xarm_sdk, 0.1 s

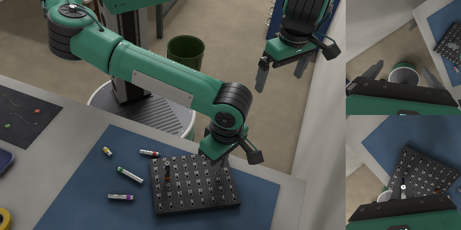R 764 -72 54, 0 0 -100, 28 -96 0, 12. L 680 137 179, 0 0 -100, 0 -100 0, 110. Camera 1106 -371 729, -59 30 -75, 44 90 1
right.set_servo_cartesian([764.2, -71.7, 54.2, -180.0, 0.0, 16.2])
right.set_gripper_position(90)
left.set_servo_cartesian([679.7, 137.3, 179.4, -180.0, 0.1, 0.1])
left.set_gripper_position(850)

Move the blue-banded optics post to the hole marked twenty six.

right.set_servo_cartesian([764.7, -72.1, 51.7, -179.9, 0.0, 16.2])
right.set_gripper_position(0)
left.set_servo_cartesian([679.7, 137.3, 179.2, -180.0, 0.1, 0.2])
